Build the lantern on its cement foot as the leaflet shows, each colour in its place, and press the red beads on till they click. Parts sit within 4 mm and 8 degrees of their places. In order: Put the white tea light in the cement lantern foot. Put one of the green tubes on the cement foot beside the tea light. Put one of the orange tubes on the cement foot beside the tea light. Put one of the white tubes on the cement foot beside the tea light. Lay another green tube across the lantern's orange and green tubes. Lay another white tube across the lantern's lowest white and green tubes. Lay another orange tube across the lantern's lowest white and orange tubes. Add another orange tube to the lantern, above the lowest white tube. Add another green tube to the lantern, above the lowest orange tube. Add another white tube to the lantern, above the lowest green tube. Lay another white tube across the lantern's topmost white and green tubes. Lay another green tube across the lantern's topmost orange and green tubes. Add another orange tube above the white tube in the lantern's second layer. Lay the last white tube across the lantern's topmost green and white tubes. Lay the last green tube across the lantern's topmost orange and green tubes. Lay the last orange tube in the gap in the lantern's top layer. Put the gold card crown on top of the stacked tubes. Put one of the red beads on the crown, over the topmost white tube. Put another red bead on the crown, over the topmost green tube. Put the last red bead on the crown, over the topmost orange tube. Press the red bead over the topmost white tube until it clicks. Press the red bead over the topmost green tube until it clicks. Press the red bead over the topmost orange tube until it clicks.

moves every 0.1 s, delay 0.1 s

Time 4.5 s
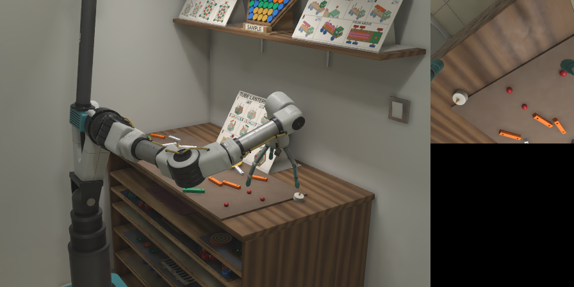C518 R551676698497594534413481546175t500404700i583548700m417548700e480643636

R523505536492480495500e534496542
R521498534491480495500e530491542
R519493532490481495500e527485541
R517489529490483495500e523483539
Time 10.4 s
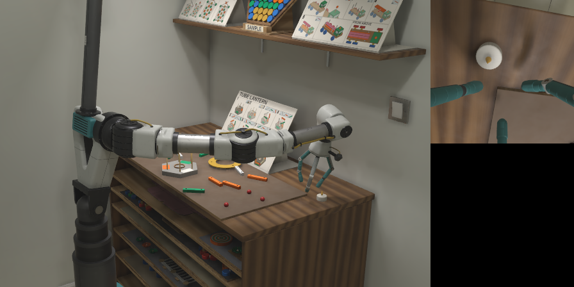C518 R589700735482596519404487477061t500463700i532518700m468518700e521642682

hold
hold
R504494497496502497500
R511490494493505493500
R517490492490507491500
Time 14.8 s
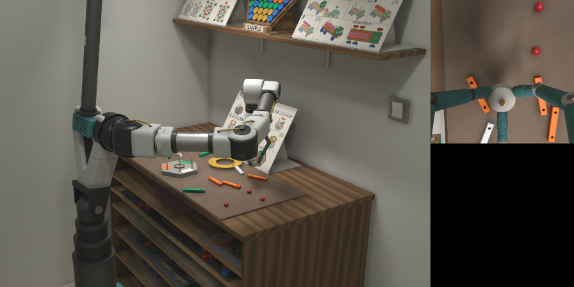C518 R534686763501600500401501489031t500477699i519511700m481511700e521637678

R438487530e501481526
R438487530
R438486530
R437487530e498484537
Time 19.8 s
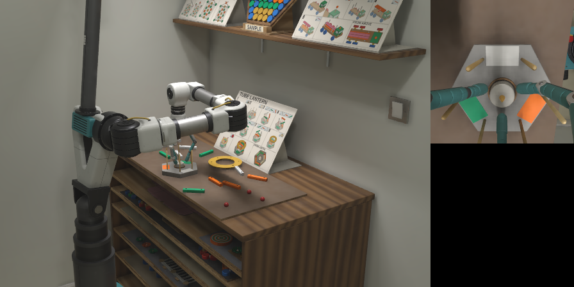C518 R461696798500600500401500490046t500471699i526515700m475514700e514630727

R492444513500497500500
R486454526499493500500
R479471542499489500500
R474486553499486500500
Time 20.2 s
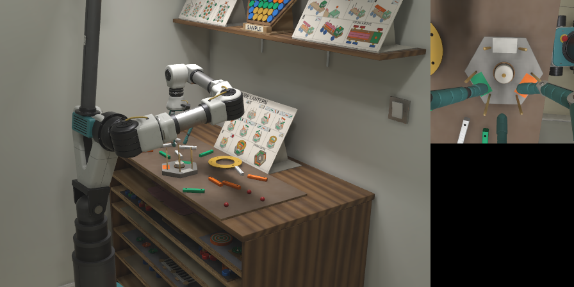C518 R459678803500600500401500485046t500471699i526515700m475514700e511620731

R471501559500484500500
R471510560501483499500
R473522557501483499500
R475531553501483499500
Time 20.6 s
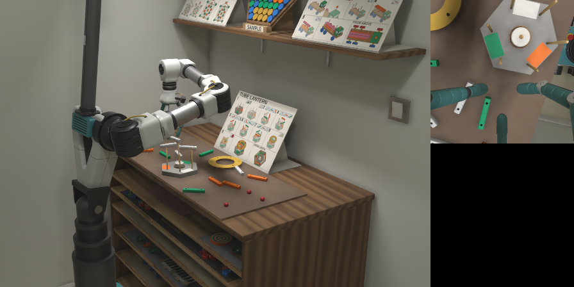C518 R450679823500600499406500467046t500471699i525515700m475514700e500619749

R477540548501484500500
R479544544501485500500
R483545533501488500500
R489541522502491500500
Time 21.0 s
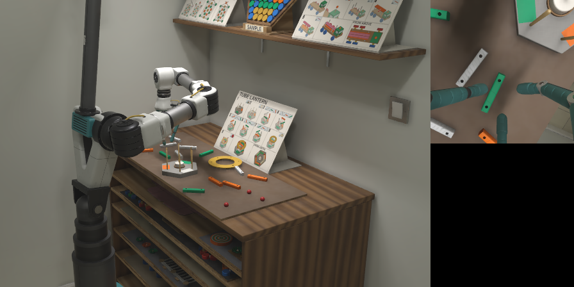C518 R442692839500600499413499450046t500471699i525515700m475514700e489625763

R494527511
R497514504
hold
hold
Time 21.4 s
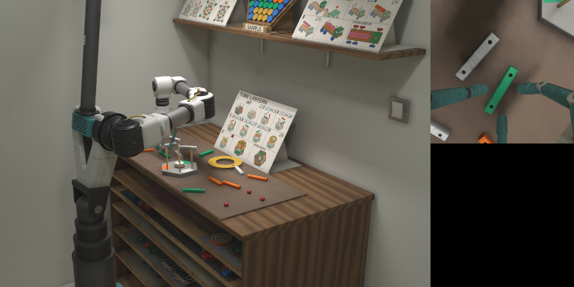C518 R440701843500600500416500445046t500471699i525515700m475514700e486631766

hold
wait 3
R500499499
hold
hold
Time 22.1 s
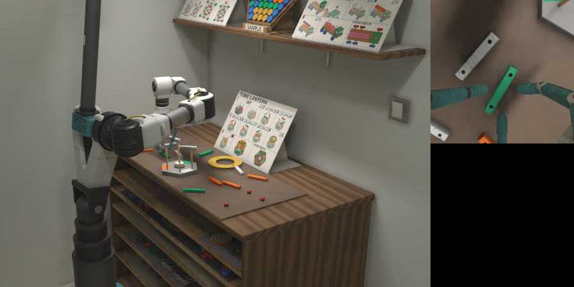C518 R440701843500600500416500445046t500471699i525515700m475514700e486631766

hold
R498499500
hold
R498500500t500503500i497498500m503499500
R499505500t500505500i495497500m505497500
R499512500t500505500i495497500m505497500
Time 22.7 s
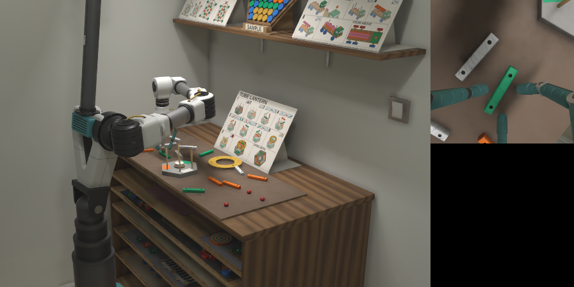C518 R440701843500600501416500445042t500473699i524514700m476514700e486631766

R499516499t500505500i495497500m505497500
R498516499t500505500i495497500m505497500
R498511500t500505500i495497500m505497500
R498507500t500505500i495497500m505497500
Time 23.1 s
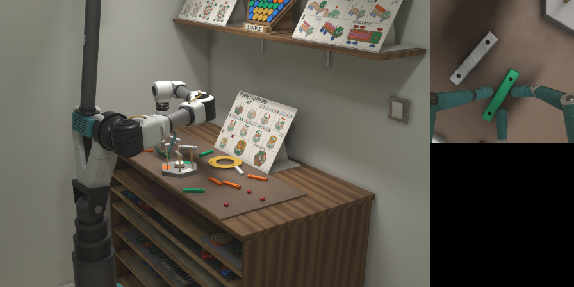C518 R440706843500600500416500445027t500480699i517510700m483509700e486634766

Rt500505500i495497500m505497500
Rt500501500i495497500m505497500
Rt500499500i495496500m500500499
Ri494496499m499500499
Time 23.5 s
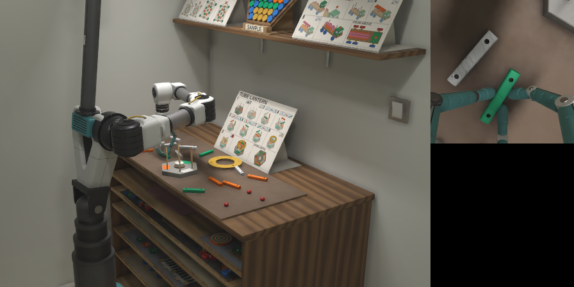C518 R440708843500600501416500445018t500482700i512508700m488507700e486635766

Ri494496499
Rt500504499i497497499m503498500
Rt500508498i496496498m507496498
hold
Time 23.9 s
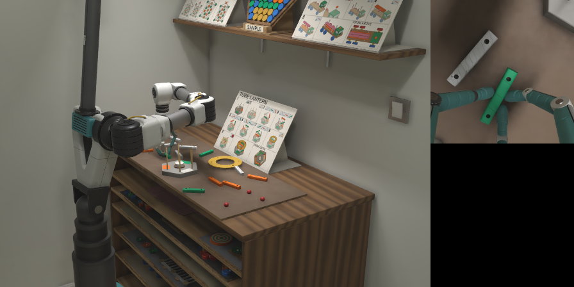C518 R440708843500600500416500445015t500481700i507506700m488507699e486635766

Ri496495498m504497499
R499496500t500506498i497494498m500497500
R499484499i497493498
R501469497499498499500
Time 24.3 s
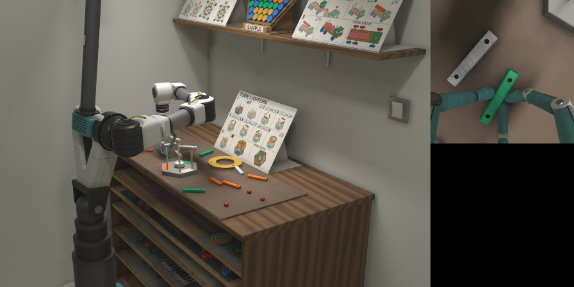C518 R440707843500600500416500445012t500482700i506506699m491506699e486635766

R508455488499493499500
R516448477500487499500
R523447467500483500500i499493498m500496499
R527449462500480500500
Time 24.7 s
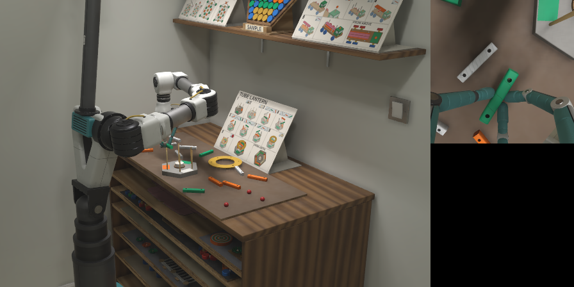C518 R444693839501600500422501438012t500482700i506505699m491506699e489628764

R530455458499478500500
R533462454499477500500
R536474449499477500500
R537487448499478500500
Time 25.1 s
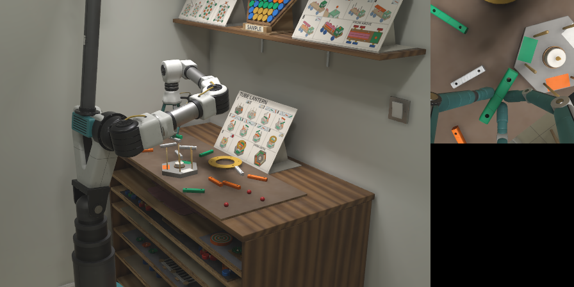C518 R455679824500600501440501420012t500481700i507505699m491505698e499621751

R531502455499482500500
R523513467499487500500
R512514482499492500500
hold
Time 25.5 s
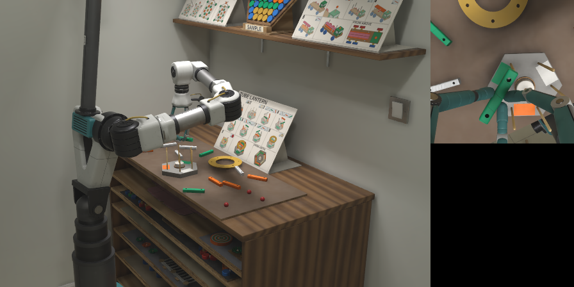C518 R465679810500600501458501409012t500481700i507505699m491505698e509622736

hold
hold
hold
hold
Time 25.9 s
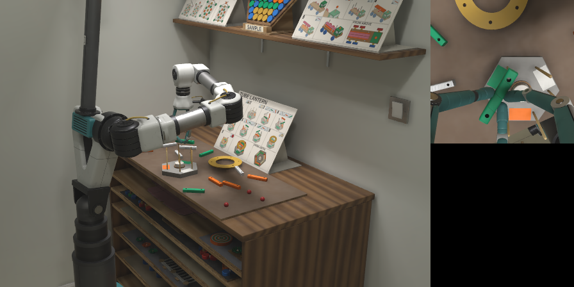C518 R466681809500600500460500409012t500481700i507505699m491505698e511624734

R498500499500501500500
R498502499
R498506499
R498509499
R498512500
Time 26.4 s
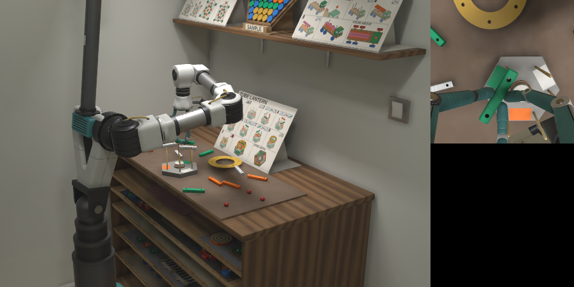C518 R466682808500600500459500409012t500481700i507505699m491505698e511624734

R498515500
R499522500
R499530500
R499536500
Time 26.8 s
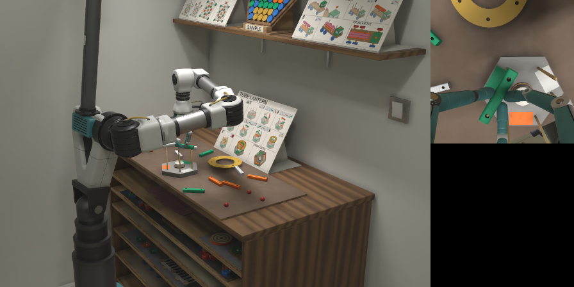C518 R466687808500600500459500409012t500481700i507505699m491505698e511627733

R499537500
R499531500
R499523500
R498512500
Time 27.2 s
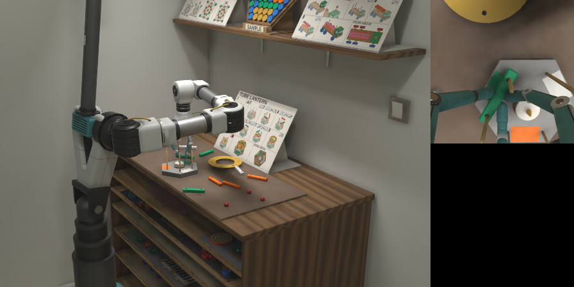C518 R466699808500600500459500409012t500481700i507505699m491505698e512634733

R498506500
hold
hold
hold
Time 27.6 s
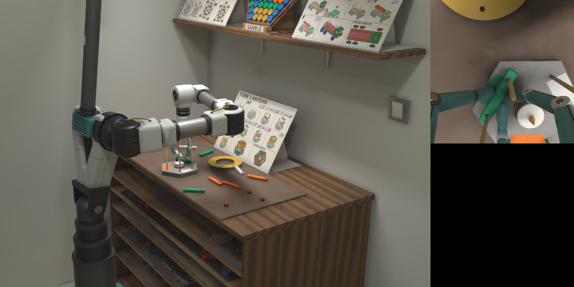C518 R466703808500600500459500409012t500481700i507505699m491505698e512636733

R499499500t500506498i499496499m499498500
R499500500t500502500i500499500m500499500
Rt500499500i501500500m499500500
Rt500499500i501500500m499501500
Rt500498500i502501500m498501500
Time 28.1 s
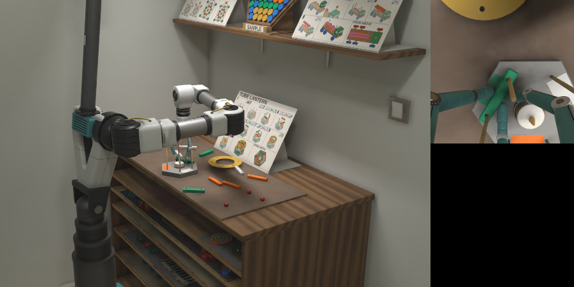C518 R466703808500600500459500409014t500480700i507506699m491506699e512636733

R499497500t500498500i503501500m497501500
R499485500t500495500i507503500m493504500
R499470500t500493500i513506500m490505501
R498453500t500496500m492505501
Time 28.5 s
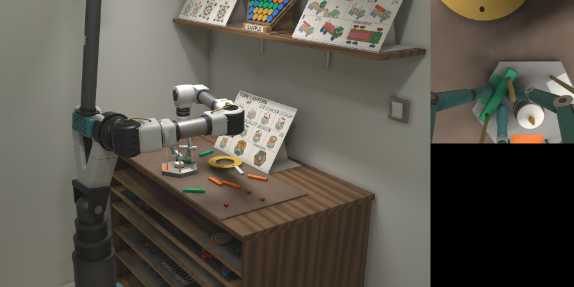C518 R466702808500600500459500409022t500477700i511507699m487508699e512635733

R499443499t500501499
R506441496500501499500m498501500
R517447491
R533465484
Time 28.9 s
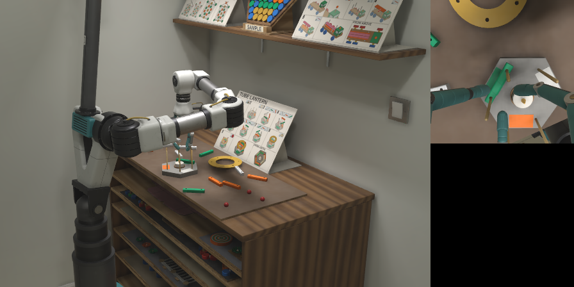C518 R466685808500600501459501409037t500474699i522512699m479513699e512627733

R546482478499501500500e514495462
R555496473499502500500e516502456
R558502472e515506455
R558508472500502500500e514511454
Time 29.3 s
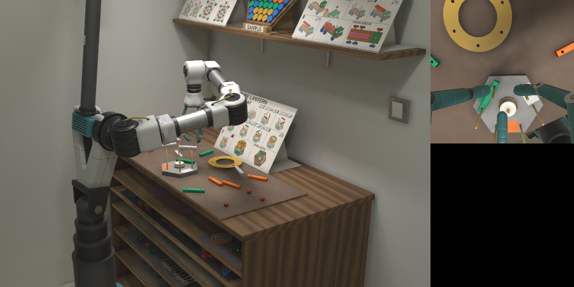C518 R480676802500600500457500410038t500475699i522512699m478512699e515623722

R557512473e511511458
R557516473
R556518473500501499500
R555520473500502499500
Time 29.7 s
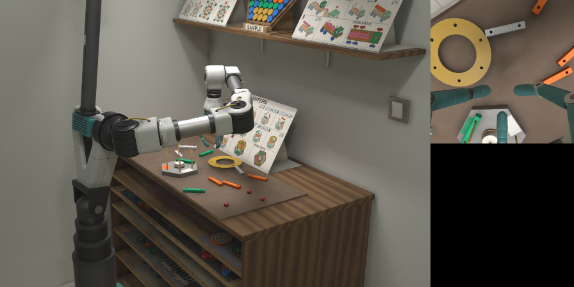C518 R501680792500600500456500410038t500475699i522512699m478512699e519626707

R555520473
R555519473500502499500
R555520473
R555520473499502499500
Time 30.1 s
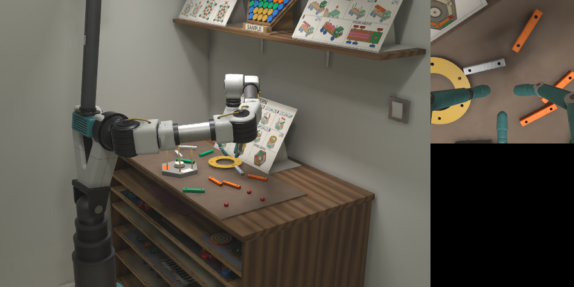C518 R520687783500600500454500411038t500475699i522512699m478512699e521631696

R553522475
R542526480
R528528486
R514521492
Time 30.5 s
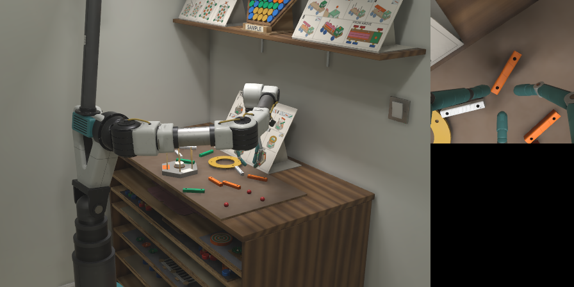C518 R538695775500600500452500412038t500475699i522512699m478512699e521635688

R505511497
hold
hold
R498499500500501500500
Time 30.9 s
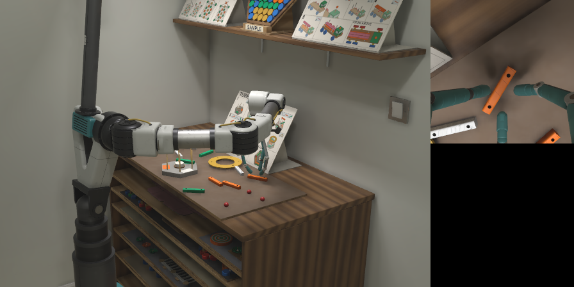C518 R542701773500600500452500412038t500475699i522512699m478512699e522637687

hold
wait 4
R498498501
hold
hold
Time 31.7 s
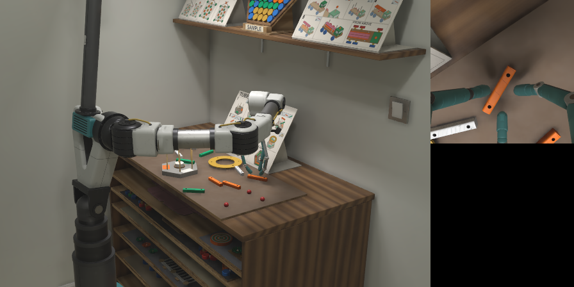C518 R542701773500600500452500413038t500475699i522512699m478512699e522637687

hold
hold
R499505501t500504500i496498500m504498500
R499512501
R499516501500499500500t500504500i496498500m504498500
